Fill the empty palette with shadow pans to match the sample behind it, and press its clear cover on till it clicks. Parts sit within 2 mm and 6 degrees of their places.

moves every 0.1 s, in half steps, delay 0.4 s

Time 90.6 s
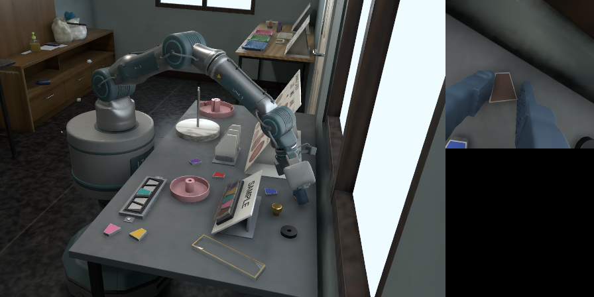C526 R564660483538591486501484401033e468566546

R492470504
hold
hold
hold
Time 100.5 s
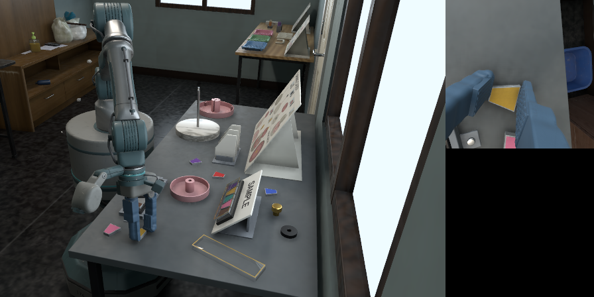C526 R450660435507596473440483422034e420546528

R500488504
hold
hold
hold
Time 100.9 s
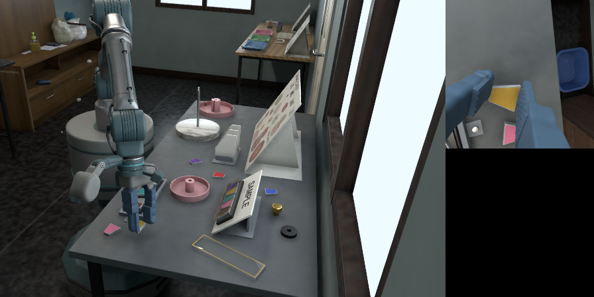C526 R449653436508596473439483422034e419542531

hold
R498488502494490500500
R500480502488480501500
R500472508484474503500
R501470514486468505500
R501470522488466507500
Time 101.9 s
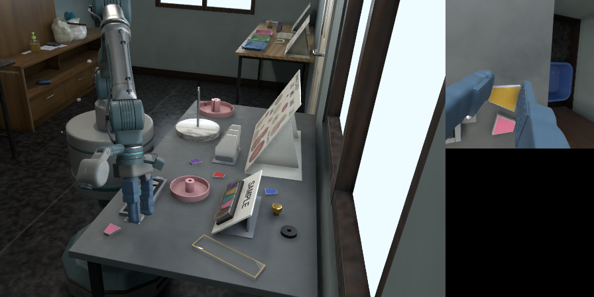C526 R449647438512593464462471412034e417536538

R500488540497466512500
R500488540497466512500
R500490544497466512500
R500492544497466512500
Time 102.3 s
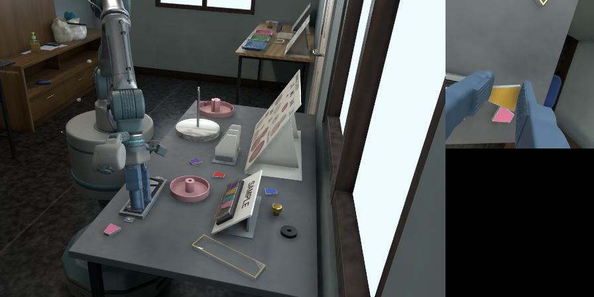C526 R450644446514592463488464407034e416530544

R500492542499466512500
R500492542499466512500
R500494542497466512500
R500496542497466512500
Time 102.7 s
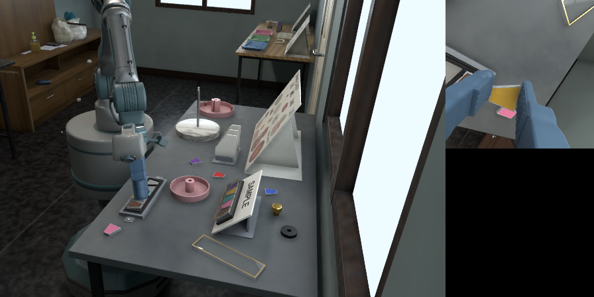C526 R450642455515592464516462409034e415527550

R500496542497466512500
R498496542498464510500
R498498544500464510500
R498500544502466510500
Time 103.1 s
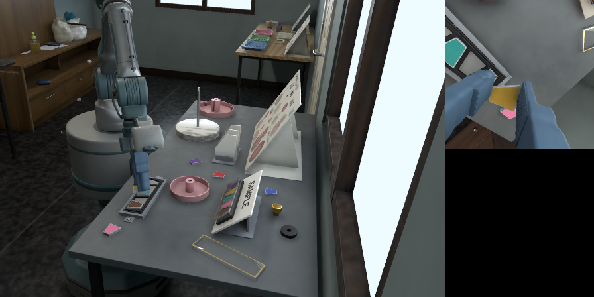C526 R450641463515593466542463417034e414523556

R500500544504466510500
R500500544506466508500
R498502544508466506500
R498506544514468503500
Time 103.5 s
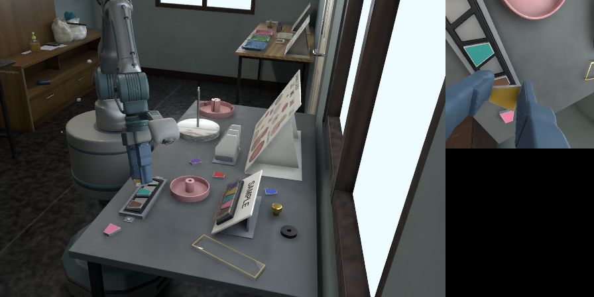C526 R450642472516594469565467432034e413521561

R498508544518468501500
R500514542520470501500
R502518540522472499500
R502520534524472495500
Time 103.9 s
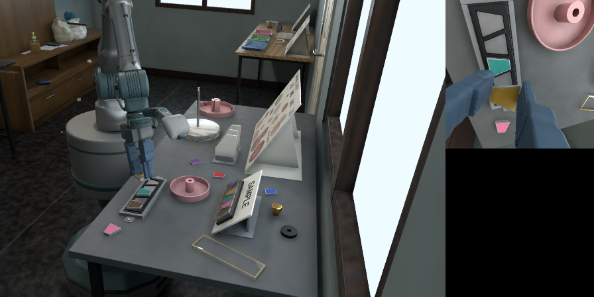C526 R450643481518596479582474449034e412520563

R503520524524474493500
R505518518526476493500
R505512512524480493500
R502506508516490495500
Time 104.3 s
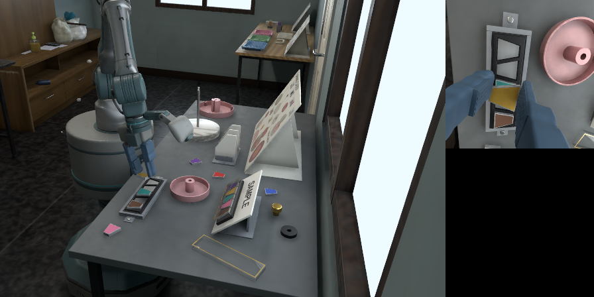C526 R450647489521598499592480465034e412522558

hold
R500498504500500500500
R500496502
R500498502498500500500
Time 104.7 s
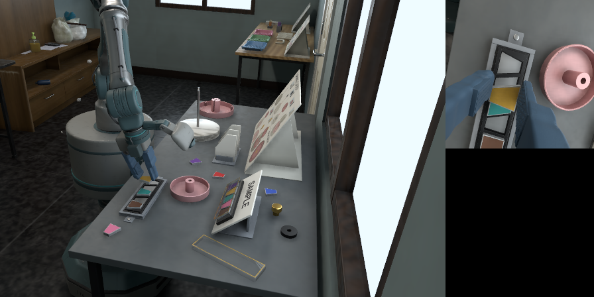C526 R451650492524595518595481475034e413527549

R506508506496500496500
R514518511496498492500
R510520508496500492500
R502516504496500492500
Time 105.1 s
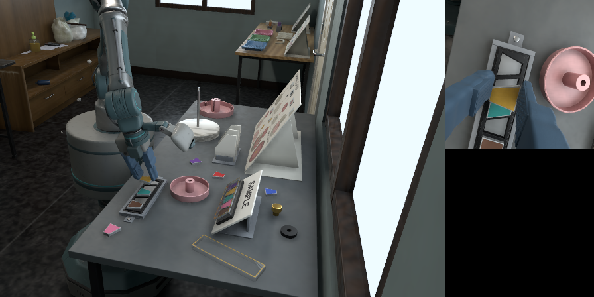C526 R451650492524595518595480475034e413527549

R498510502498500494500
R498506502
R498504502
R498502504500500504500
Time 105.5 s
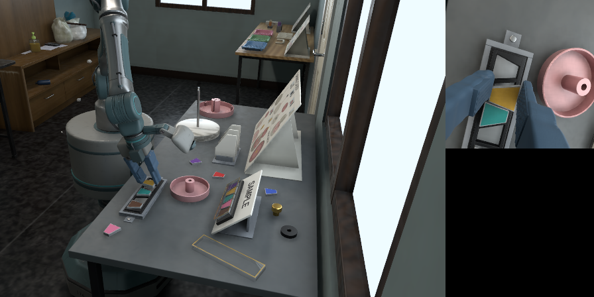C526 R453655493530594515594474477034e413528548

R498502504502500510500
R498504502503500516512
hold
R500500502500500504500
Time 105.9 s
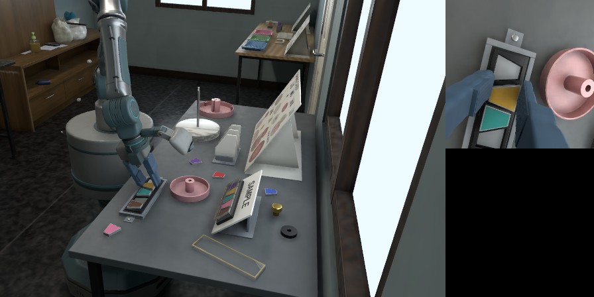C526 R453656493530594516594474476034e413528547

hold
hold
R500496502
R502496502
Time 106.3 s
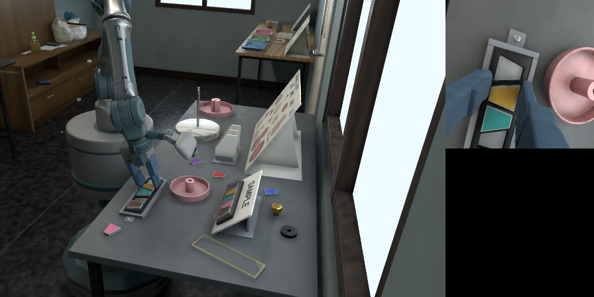C526 R453657493522596517595482476046e415529547

hold
hold
hold
R500488502
R502478502498500500500
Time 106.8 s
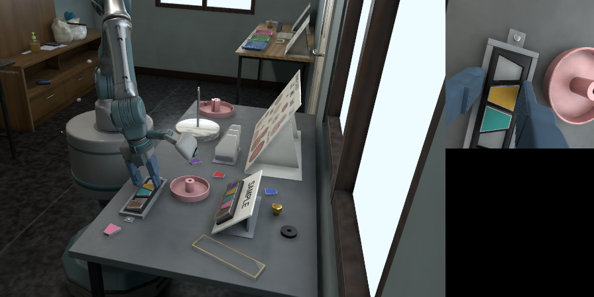C526 R453657493522596517595482476046e416529547

R504466502484496499500
R508460508472492501500
R517456527464488500500
R528458543464486500500
R539464562466482500500
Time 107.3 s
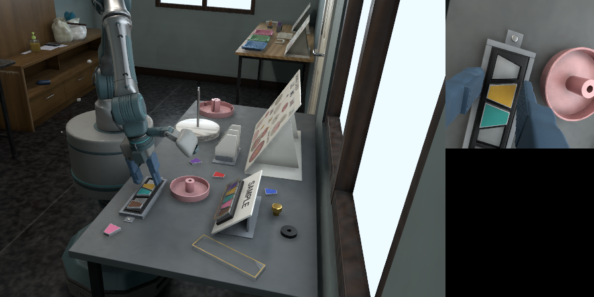C526 R454653493523597513596481478046e415527550

R547472572468478500500
R550478578472474501500
R550482580478470503500
R548488582484466503500
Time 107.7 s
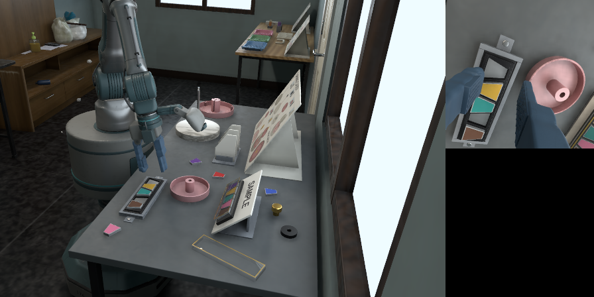C526 R459645501522597490597477494046e413518569

R548494584488464501500
R548500586494464502500
R546508586500466504500
R543518574504466504500
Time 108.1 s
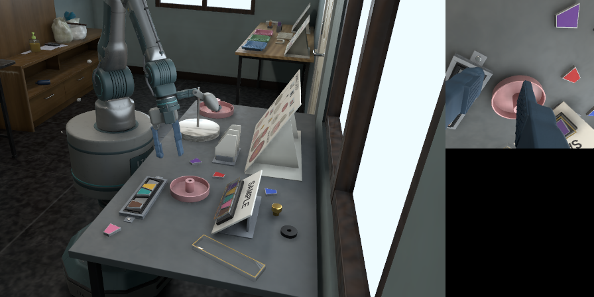C526 R469642516523595478597480516046e412514581

R535528560508464504500
R524534537510468504500
R515532519510474502500
R506518506508486500500
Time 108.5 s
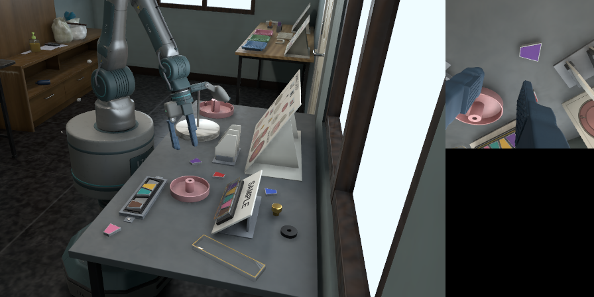C526 R481644536527594480588484544046e412513588

hold
hold
hold
hold
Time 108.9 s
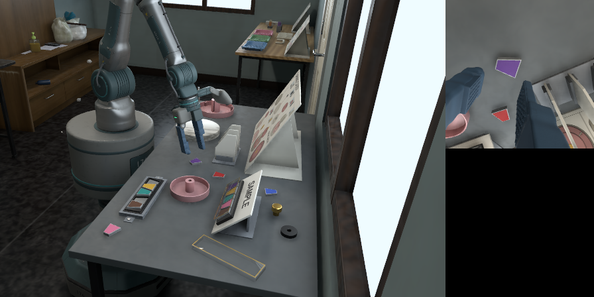C526 R485650541527596491579484559046e419515584

hold
hold
R496500500
hold
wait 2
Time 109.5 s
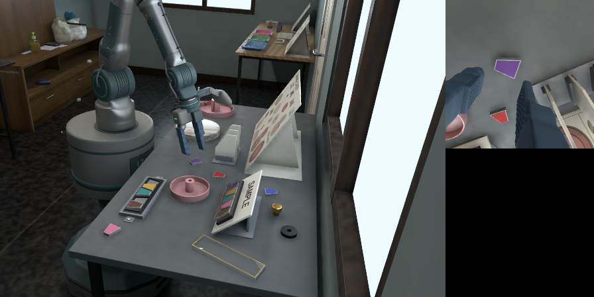C526 R484650541527596491579483559046e419515584

R502520498
R502540496
R502542496
R502530498500498500500
R502520500
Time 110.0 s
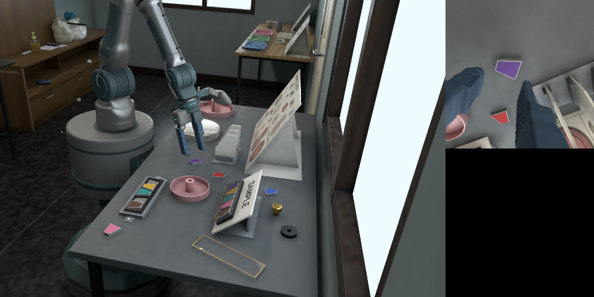C526 R484650540527596491579483559046e420516582

R500514500
hold
hold
hold
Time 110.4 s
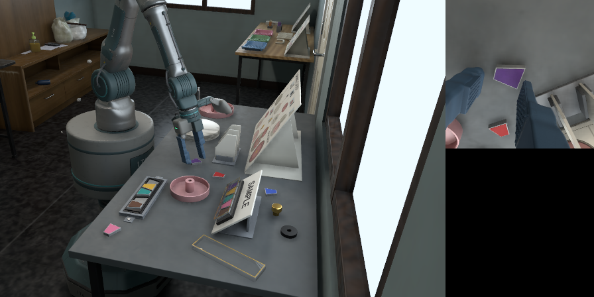C526 R485659540527596492578483560046e426519577

R500498502500500500480
hold
hold
R498498500
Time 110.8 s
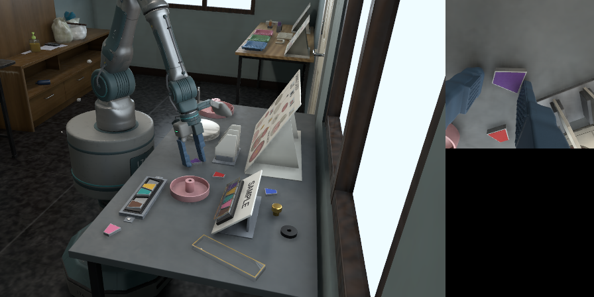C526 R485660539527596492578483560046e427519577

hold
hold
R498494502
R498486502
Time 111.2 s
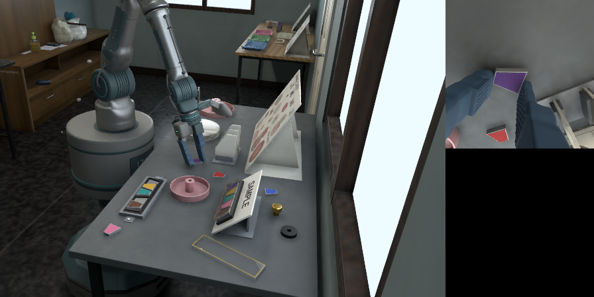C526 R485660540527596492578483560034e427519577

R498472502
R494460502
R492464504
R496482502
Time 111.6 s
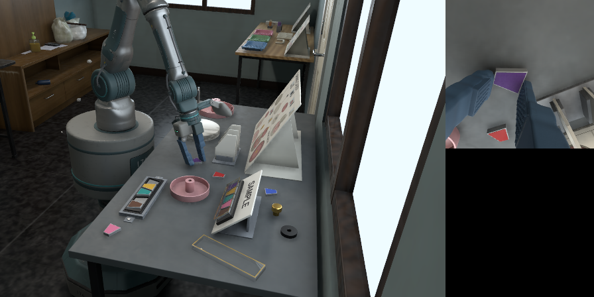C526 R485659540527596492578483560034e426519577

hold
hold
hold
R498496502492474502500
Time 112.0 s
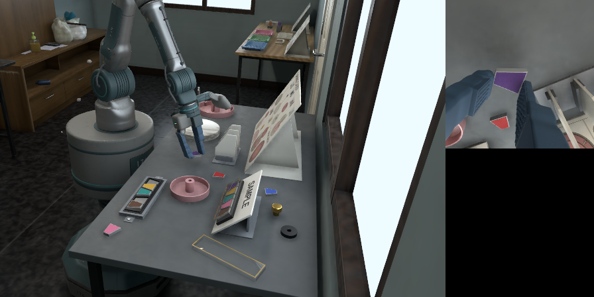C526 R484653540527596492578483560034e421516581

R498496502484444505500
R498498502478422507500
R500498502476410509500
R500498500474404509500
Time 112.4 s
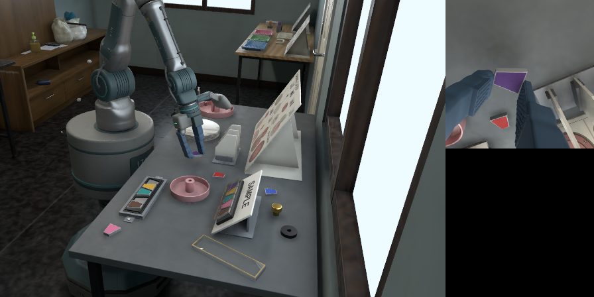C526 R484653540527596492574485566034e421516581

R498498500474404509500
R498498502478416507500
R498496502482432507500
R496486498482452507500
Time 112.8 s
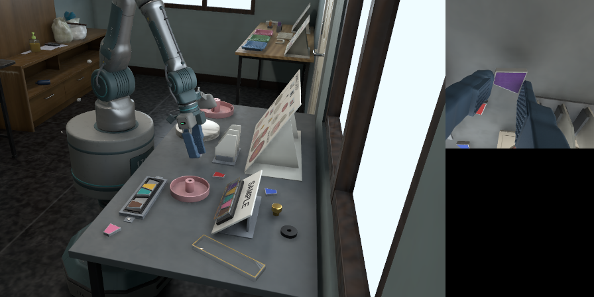C526 R485653540527596491519504598034e421516581

R494472494482468505500
R485464485482474505500
R475462473480472507500
R464468460482470507500
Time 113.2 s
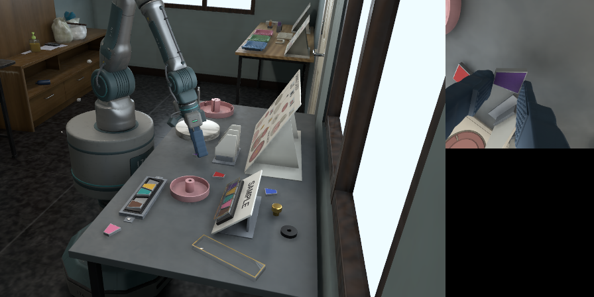C526 R484652539526596491466518592034e421516582

R458476452484468509500
R454482448486468509500
R452484448485468511500
R450488448489468514500
